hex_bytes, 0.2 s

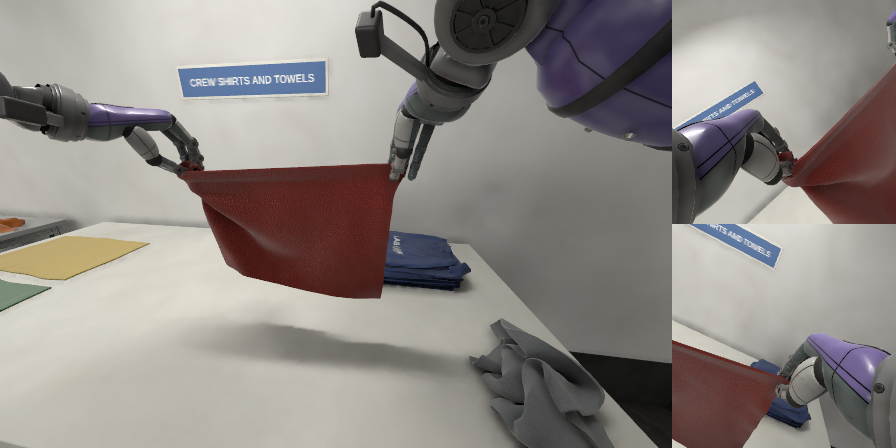R 93 45 359, -11 93 36, 20 -34 92, 0, tips 16 41 123, 20 57 125, 4 56 124, -12 52 122. L -261 46 412, 28 82 50, -39 57 -72, 4, tips 18 -39 123, 21 -59 125, 4 -57 124, -12 -54 122. Base. Head 9 20. Camera 1198, 0 35 94, 100 0 0

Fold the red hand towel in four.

800800800800800800FFF800800800800800800800800800800800800800800800800800800FFF8008008008008008008008008008008008007E585B800800800
